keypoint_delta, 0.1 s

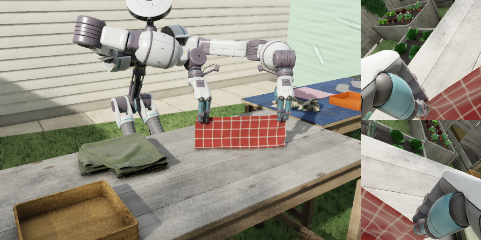R 88 440 1280, 0 100 4, 9 4 -100, 0, tips 19 49 155, 30 64 155, 6 63 156. L 416 445 1288, 0 100 3, 3 -3 100, 0, tips 20 -47 154, 29 -65 155, 7 -62 155. Base. Camera 1383, -1 33 94, 100 2 0

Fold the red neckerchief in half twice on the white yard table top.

R499502498502500498501500498t506536485i499480490m501487494 L500502498t505465485i500521490m499512494 B500500500
